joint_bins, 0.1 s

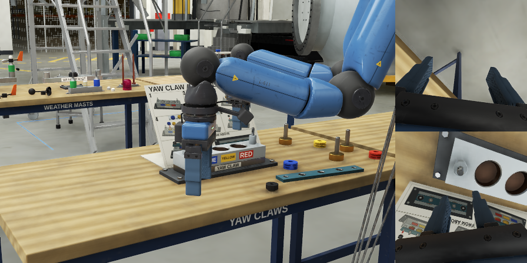R joints 5 9 96 0 -106 13, 490 -252 123, 0 0 -100, 32 95 0, 39. L joints 25 17 91 0 -108 -25, 490 409 148, 0 0 -100, 0 100 0, 94. Torso joints 834. Base. Camera 303 1332 463, 20 -95 -22, -98 -21 1

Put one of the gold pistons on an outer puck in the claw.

139 125 131 128 128 117 106 128 128 128 128 128 128 255 128 128 128 128
